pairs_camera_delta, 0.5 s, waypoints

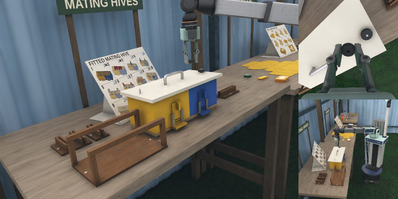R 181 -173 1068, 10 94 31, 99 -13 8, 27. Camera 408, -10 -95 -31

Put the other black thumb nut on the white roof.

position x=-101 y=+29 z=-95 rotation rx=-3.3 ry=-33.1 rz=-10.9 grip=-27
